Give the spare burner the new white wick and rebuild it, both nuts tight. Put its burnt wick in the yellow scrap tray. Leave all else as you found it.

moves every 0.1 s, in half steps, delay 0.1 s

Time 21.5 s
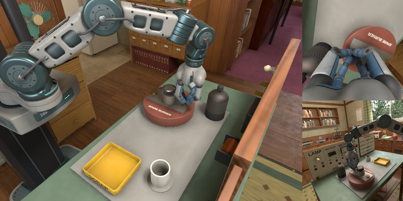C538 R531618401493600505444492582010t500485659i513500658m500513658r486500658e468532384

R501498502492614506500t500503499
R500500500492618506500t500503498
R500500500492618506500
R500500500492620506500t500501499
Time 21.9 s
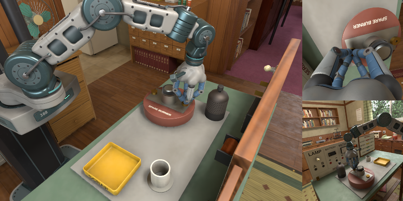C538 R531618401493600505517497599008t500486658i513500658m500513658r487500658e469529385

R500500500492620506500
R500500500491618504500
R500500500491618504500
R500500500492618506500
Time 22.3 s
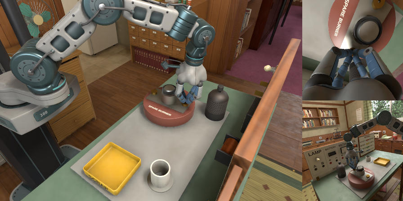C538 R531617401493600505587504549008t500487658i513500658m500513658r487500658e469526388

R500500500492618506500
R499500498492620506500
R500500500492620506500
R500500500492618506500
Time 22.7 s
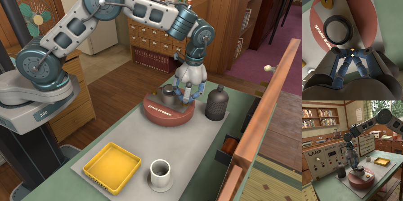C538 R531617401493600505593509464008t500487658i513500658m500513658r487500658e469525390

R500500500491618504500
R500500500491618504500
R500500500492618506500
R500500500492620506500e501500506
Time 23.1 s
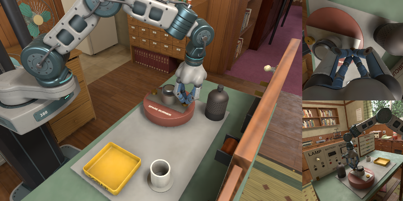C538 R531617401493600505531507405008t500487658i513500658m500513658r487500658e470523393

R499500498492620506500
R499500498491618504500
R500500500491618504500
R499502503492610506500
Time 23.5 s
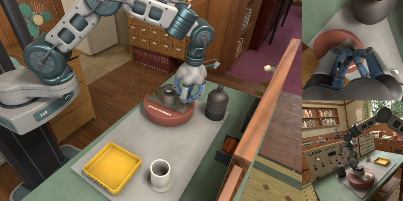C538 R531617401493600505446500416008t500487658i513500658m500513658r487500658e470523395

R500512500496570504500
R500524500498518501500
R500518500503456496500
R500512500506406495500
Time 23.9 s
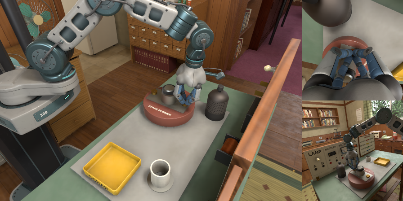C538 R531619401493600505412496454008t500487658i513500658m500513658r487500657e470524397

R500512500507384496500
R500512500507378496500
R499512498509378496500
R499512498508378494500
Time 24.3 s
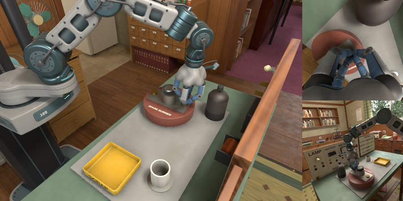C538 R531619401493600505468502405008t500487658i513500657m500513658r487500657e471524395

R499512498508378494500m500499500
R501512497509380496500
R501512497509380496500
R501512497511378495500r500500501
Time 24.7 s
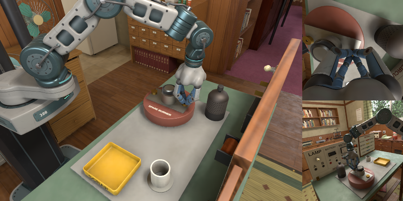C538 R531619401493600504553508415007t500487658i513500658m500513658r488500657e470525393

R501512497511378495500
R502512499509380496500
R502512499508380494500r498500502
R500512500510378493500r497500502
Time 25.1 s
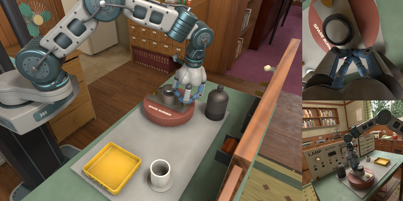C538 R531619401493600504599508487007t500487657i514500658m500513658r489500656e470526390

R500512500511378495500i498500499e501518479
R501512502509378496500r495500503
R500512500509378496500i497500498
R498512501507378496500r494500504
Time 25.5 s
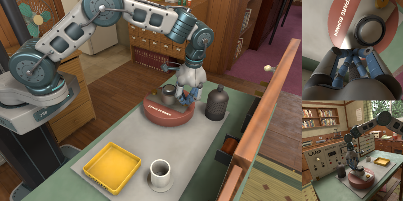C538 R531619401494600505573501569007t500487657i515500659m500513658r490500656e469528387

R498512501507378496500i496500498
R498512501509378496500i496500498r493500504
R500512500509380496500i496500498m500499499r492500504
R499512498507388496500
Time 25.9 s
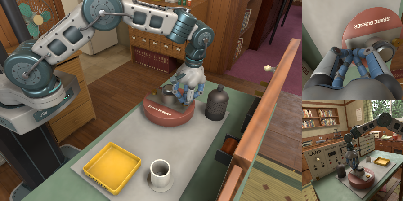C538 R531619401493600505493495600008t500487657i514500658m500514658r490500656e469530385

R499512498505428497500i496500498r492500504
R500512500503470501500i496500498r491500504
Ri499500500
Ri501500501r490500505
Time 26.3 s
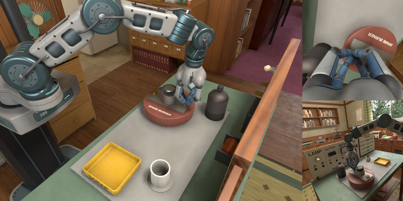C538 R531619401493600505443492582008t500487657i512500657m500514658r490500656e469532384

R498510501r489500505
R498500501
R498488501500508500500
R499488503496548502500r489500505
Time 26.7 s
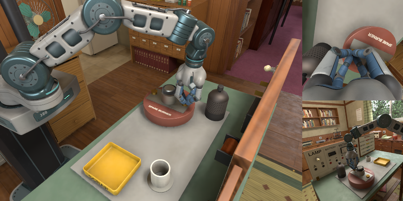C538 R531619400493600505443492581008t500487658i513500657m500514658r488500657e469531384

R500492500494592505500r502500499
R500498500492614506500r507500497
R500500500492618506500
R500500500492618506500
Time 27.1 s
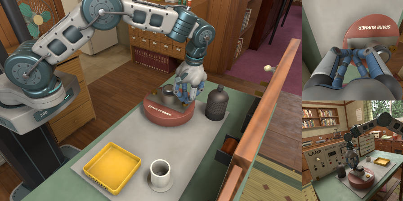C538 R531617401493600505496495600007t500487657i513500658m500513658r483500660e469529385

R500500500492620506500r502500499
R500500500492620506500e501494506
R500500500492618506500
R499500498492618506500
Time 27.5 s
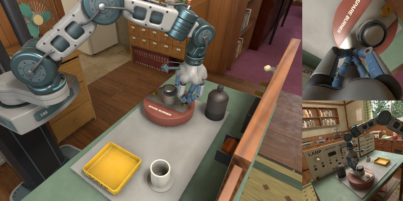C538 R531617401493600505575502566007t500487657i513500658m500513658r487500658e469527387

R500500500492620506500
R500500500492620506500
R500500500492618506500
R500500500492618506500
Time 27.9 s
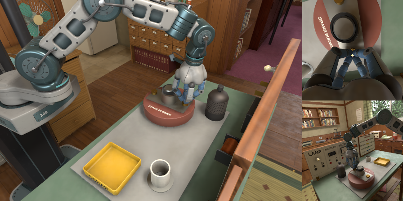C538 R531617401493600505598508484007t500487657i513500658m500513658r487500658e469525390

R500500500491620504500
R500500500489620505500
R500500500492618506500
R500500500492618506500
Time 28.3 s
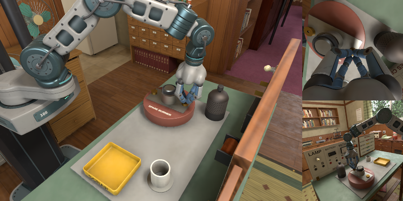C538 R531617401493600505549508413007t500487657i513500658m500513658r487500658e470524393

R499500498492618506500
R498500501492620506500
R500500500491620504500
R500500500491618504500
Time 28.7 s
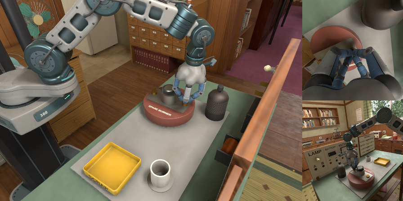C538 R531617401492600505464502407007t500487657i513500658m500513658r487500658e470523395

R500502500492610506500
R500512500496570504500
R500524500498518501500
R500518500503454496500
